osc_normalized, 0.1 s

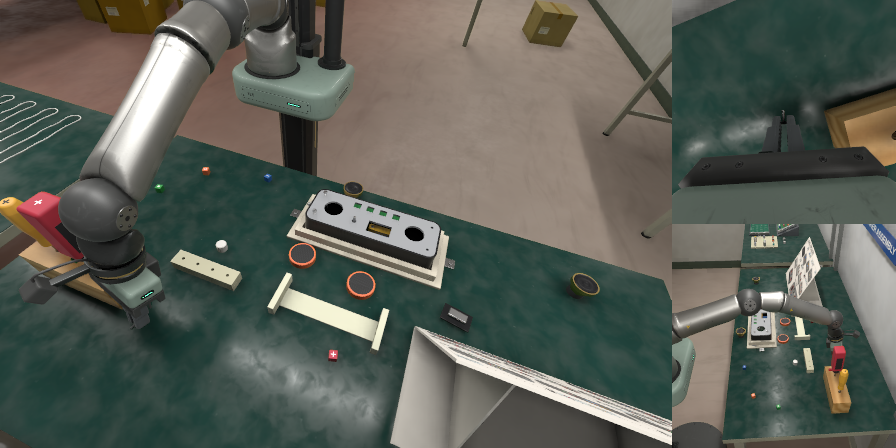R 786 132 40, 22 -5 -97, -24 -97 0, 8. Base. Camera 888 486 550, -63 -18 -76, -34 94 6

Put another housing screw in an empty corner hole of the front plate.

[-0.082, 0.108, 0.046, 0.026, 0.087, -0.044, 1.00, 0.000, 0.000, 0.000]
